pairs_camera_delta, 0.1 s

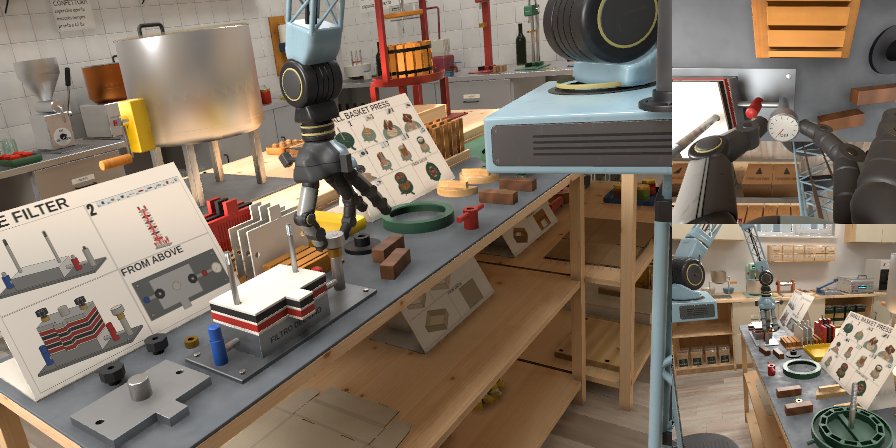R -6 17 1115, 13 94 30, 67 -31 68, 39, tips 0 -33 176, 30 124 157, 0 29 178, -30 124 158. Base. Camera 472, -13 -94 -30

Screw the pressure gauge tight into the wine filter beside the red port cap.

position x=+0 y=+0 z=+0 rotation rx=+2.9 ry=+20.3 rz=+6.5 grip=-16 thumb thumb_x=+0 thumb_y=+16 thumb_z=-5 index index_x=+0 index_y=-8 index_z=+7 middle middle_x=+0 middle_y=-24 middle_z=-9 ring ring_x=+0 ring_y=-7 ring_z=+6 | base forward=+0 left=+0 turn_left=+0.0
